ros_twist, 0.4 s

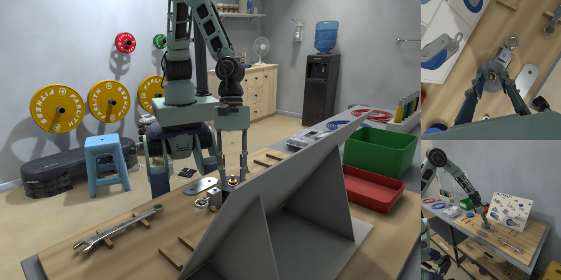R 555 18 77, 32 -12 -94, -35 -94 0, 38. Base. Camera 1168 -242 424, -89 29 -35, 32 95 -4

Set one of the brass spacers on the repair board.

twist: {linear: {x: 0.000, y: 0.000, z: -0.010}, angular: {x: 0.00, y: 0.00, z: 0.00}}
gripper: {position: 0.038}
cmd_vel: {linear: {x: 0.000, y: 0.000}, angular: {z: 0.000}}
